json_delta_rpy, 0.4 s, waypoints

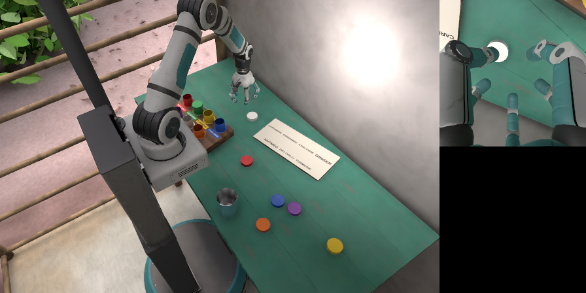R 548 270 141, -1 0 -100, 33 94 0, 69, tips 0 -42 146, 40 -13 146, 25 35 146, -25 34 146, -41 -13 147. Base. Camera -66 -694 1123, 28 59 -76, 86 -51 -9

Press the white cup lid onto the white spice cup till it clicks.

{"arm": {"position": {"x": 32.0, "y": -24.2, "z": -60.6}, "rotation": {"roll": -0.2, "pitch": -0.3, "yaw": -0.1}, "thumb": {"thumb_x": 0.0, "thumb_y": -0.5, "thumb_z": -0.1}, "index": {"index_x": 0.0, "index_y": 0.1, "index_z": 0.0}, "middle": {"middle_x": 0.7, "middle_y": 0.9, "middle_z": -0.1}, "ring": {"ring_x": 0.0, "ring_y": 0.1, "ring_z": -0.1}, "little": {"little_x": -0.6, "little_y": -0.4, "little_z": -0.1}}, "base": {"forward": 0.1, "left": -0.1, "turn_left": 0.0}}
